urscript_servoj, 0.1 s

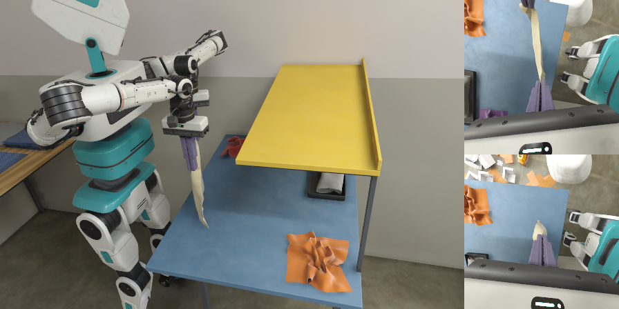R joints 121 24 -110 106 116 -78 161, 403 -74 281, 0 0 -100, -100 -5 0, 2. L joints 109 40 -91 129 106 -84 23, 325 101 281, 4 -9 -99, -91 -41 0, 2. Torso joints 409. Base. Camera 887 -815 841, -36 77 -52, 92 37 -9
servoj([2.1072, 0.4255, -1.9134, 1.8452, 2.0194, -1.3574, 2.8090]) # right
rq_move(251) # right
servoj([1.9073, 0.6930, -1.5964, 2.2445, 1.8498, -1.4663, 0.3975]) # left
rq_move(251) # left
set_torso([0.409])
set_base([0.000, 0.000, 0.0000])

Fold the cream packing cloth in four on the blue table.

servoj([2.0987, 0.4245, -1.9188, 1.8489, 2.0096, -1.3486, 2.8139]) # right
rq_move(255) # right
servoj([1.8975, 0.6930, -1.6043, 2.2491, 1.8347, -1.4592, 0.4018]) # left
rq_move(255) # left
set_base([0.000, 0.000, -0.0003])
